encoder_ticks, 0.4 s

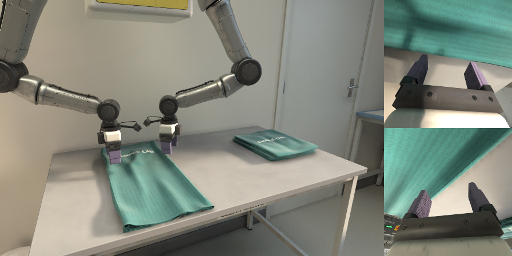R joints -15 31 -68 107 -3 -73 17, 60 -113 93, 0 0 -100, 81 -58 0, 80. L joints 17 31 -108 106 7 -72 14, 61 109 93, 0 0 -100, -100 0 0, 80. Torso joints 662. Base. Camera -829 199 449, 87 -40 -28, -42 -91 0
1882,2396,1279,3261,2016,1214,2246,80,2240,2399,814,3257,2131,1224,2203,80,662,0,0,2048

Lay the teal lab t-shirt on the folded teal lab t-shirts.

1929,2388,1218,3224,2025,1228,2122,80,2235,2386,815,3225,2131,1243,2199,80,662,0,0,2048
